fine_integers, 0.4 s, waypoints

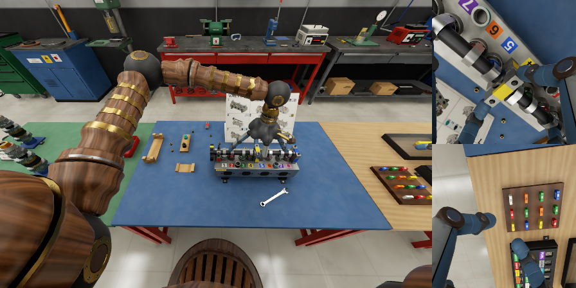R 500 -796 257, 0 0 -100, 74 -67 0, 39, tips 0 -29 179, 145 0 158, 0 29 178, -140 0 163. L 571 -107 169, 1 0 -100, -99 -16 -1, 61, tips 0 38 177, 126 0 173, 0 -42 178, -126 0 172. Base. Head 10 48. Camera 114 9 692, 65 12 -75, 18 -98 0
49984,-79574,25697,-28699,-12777,12,3898,0,-2921,17889,14533,2,15782,10,2937,17839,-13989,3,16286,57138,-10693,16853,-23863,20327,-156,6104,0,3821,17699,12621,-16,17291,0,-4244,17825,-12626,-8,17222,0,0,0,1762,8409

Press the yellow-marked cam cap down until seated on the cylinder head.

50036,-79554,25708,-28700,-12781,29,3874,0,-2910,17888,14512,2,15800,10,2892,17833,-14550,3,15722,57433,-10629,16736,-23906,20355,-69,6571,0,4363,17885,14413,-15,15954,-44,-4147,17857,-14581,-7,15726,-81,-15,-11,1756,8409
